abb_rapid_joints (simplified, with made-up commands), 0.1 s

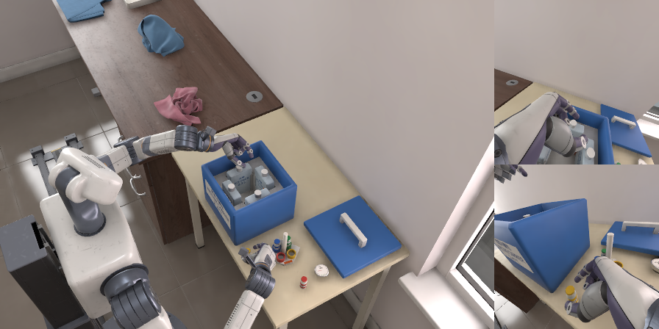R joints 11 29 -22 111 59 -58 28, 482 -65 57, -18 68 -71, 97 25 0, 25, tips 15 19 125, 15 74 126, 7 44 74, -10 40 66, -22 39 60. L joints 43 39 -30 125 33 -81 97, 580 131 290, 38 -66 -65, -87 -50 0, 20, tips 15 -22 124, 15 -71 125, 6 -43 74, -10 -41 66, -21 -39 59. Torso joints 636. Base. Camera 62 -807 1557, 31 56 -77, 87 -49 -1
T_ROB_R: MoveAbsJ [11.2,28.8,-22.4,110.7,58.8,-58.5,27.9], v10, fine, tool0;
T_ROB_R: g_MoveTo 24.6;
T_ROB_R: Set_thumb [14.8,19.4,124.5];
T_ROB_R: Set_index [15.0,74.2,125.9];
T_ROB_R: Set_middle [6.5,43.8,74.3];
T_ROB_R: Set_ring [-9.7,40.1,65.8];
T_ROB_R: Set_little [-21.5,39.2,59.6];
T_ROB_L: MoveAbsJ [43.4,38.7,-30.4,124.9,33.2,-81.3,97.2], v10, fine, tool0;
T_ROB_L: g_MoveTo 19.8;
T_ROB_L: Set_thumb [15.0,-22.3,124.3];
T_ROB_L: Set_index [15.3,-70.9,125.1];
T_ROB_L: Set_middle [6.3,-43.4,73.7];
T_ROB_L: Set_ring [-10.3,-40.6,65.7];
T_ROB_L: Set_little [-21.4,-38.8,59.5];
Set_torso [636.0];
Set_base [0.0,0.0,0.0];

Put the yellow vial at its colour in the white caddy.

T_ROB_R: MoveAbsJ [10.2,27.8,-23.4,108.7,58.5,-56.1,25.4], v150, fine, tool0;
T_ROB_R: g_MoveTo 15.0;
T_ROB_R: Set_thumb [14.8,25.3,124.5];
T_ROB_R: Set_index [14.9,67.4,125.9];
T_ROB_R: Set_middle [6.5,43.4,74.0];
T_ROB_R: Set_ring [-9.9,40.4,65.7];
T_ROB_R: Set_little [-21.3,39.2,59.8];
T_ROB_L: g_MoveTo 19.6;
T_ROB_L: Set_thumb [15.6,-22.6,124.2];
T_ROB_L: Set_index [15.2,-70.5,125.1];
T_ROB_L: Set_middle [6.2,-43.5,73.9];
T_ROB_L: Set_ring [-10.4,-40.6,65.2];
T_ROB_L: Set_little [-21.1,-39.4,58.9];
Set_base [0.0,-0.2,0.0];
